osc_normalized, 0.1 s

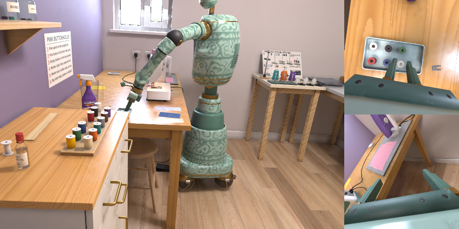R 184 -348 834, 84 -23 -49, -45 -80 -40, 110. L 347 649 778, 38 13 -92, 31 -95 0, 26. Base. Camera -426 1952 1278, 33 -89 -33, -93 -37 6

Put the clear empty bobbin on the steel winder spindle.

[0.000, 0.000, 0.000, 0.000, 0.000, 0.000, -1.00, 0.000, 0.000, 0.000, 0.000, 0.000, 0.000, 0.53, 0.000, 0.000, 0.000]
